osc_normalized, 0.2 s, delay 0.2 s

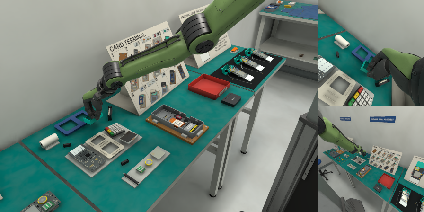R 483 -562 881, 0 1 -100, 45 -89 -1, 0, tips 15 42 124, 24 54 125, 6 54 125, -10 42 56. Base. Camera 652 197 1443, -41 -71 -57, -87 50 0

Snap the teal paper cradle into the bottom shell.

[-0.077, -0.005, 0.008, -0.009, -0.002, -0.028, 1.00, 0.000, 0.000, 0.000, 0.000, 0.000, 0.000, 0.000, 0.000, 0.000, 0.000, 0.000, 0.000, 0.000, 0.000, 0.000]
